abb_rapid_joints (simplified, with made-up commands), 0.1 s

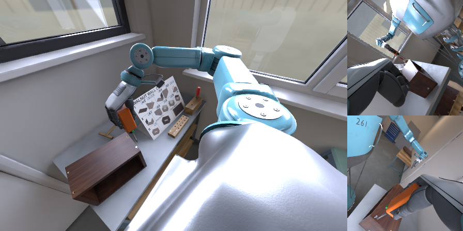R joints 89 72 -79 121 115 -60 -34, 374 -206 1168, 2 10 -99, 20 97 10, 39, tips 12 12 128, 23 66 129, 3 65 134. L joints 75 52 -76 70 136 -80 -102, 481 245 1088, 9 -36 -93, 32 89 -32, 0, tips 21 -44 81, 17 -48 124, 6 -43 74. Torso joints 421. Base. Head -57 46. Camera 79 -68 1479, 38 -59 -71, -84 -54 0
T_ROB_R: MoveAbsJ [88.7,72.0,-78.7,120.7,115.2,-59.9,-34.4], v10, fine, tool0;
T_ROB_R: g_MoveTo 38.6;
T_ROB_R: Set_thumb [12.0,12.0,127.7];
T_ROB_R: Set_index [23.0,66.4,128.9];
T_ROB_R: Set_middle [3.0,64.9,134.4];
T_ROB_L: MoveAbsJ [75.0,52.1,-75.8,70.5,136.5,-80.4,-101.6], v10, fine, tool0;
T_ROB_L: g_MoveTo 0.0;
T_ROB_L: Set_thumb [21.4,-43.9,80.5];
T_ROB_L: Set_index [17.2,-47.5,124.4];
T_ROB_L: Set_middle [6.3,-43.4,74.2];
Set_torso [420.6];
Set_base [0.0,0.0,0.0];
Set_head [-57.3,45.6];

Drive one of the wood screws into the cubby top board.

T_ROB_R: MoveAbsJ [88.9,71.1,-78.6,121.3,114.7,-59.6,-32.9], v60, fine, tool0;
T_ROB_R: g_MoveTo 23.1;
T_ROB_R: Set_thumb [12.0,28.4,127.6];
T_ROB_R: Set_index [21.6,56.3,127.3];
T_ROB_R: Set_middle [3.8,51.4,131.1];
T_ROB_L: MoveAbsJ [74.9,52.1,-75.8,70.6,136.5,-80.3,-101.6], v10, fine, tool0;
T_ROB_L: Set_thumb [22.0,-44.5,80.9];
T_ROB_L: Set_index [17.1,-47.3,124.7];
T_ROB_L: Set_middle [6.6,-43.7,74.2];
Set_head [-57.2,45.6];
